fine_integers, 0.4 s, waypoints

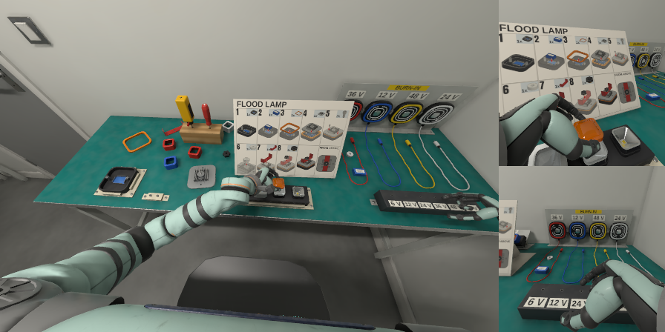R 359 -588 110, 22 66 -72, 95 -31 0, 34, tips 13 7 104, 12 70 105, 5 37 62. L 419 -71 94, 4 -71 -71, -100 -5 0, 22, tips 13 -16 104, 13 -63 105, 5 -38 53. Base. Camera 115 3 597, 59 5 -80, 7 -100 -1
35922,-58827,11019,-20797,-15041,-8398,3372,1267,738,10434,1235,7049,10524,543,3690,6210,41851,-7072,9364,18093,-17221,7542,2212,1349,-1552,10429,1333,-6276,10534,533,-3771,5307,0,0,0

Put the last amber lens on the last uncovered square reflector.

35896,-58815,11032,-20790,-15042,-8410,3370,1285,746,10437,1238,7070,10525,545,3673,6148,41248,-9010,9347,17567,-17507,7334,720,1449,-2198,10329,1322,-5628,10433,531,-3773,5298,-6,-12,0
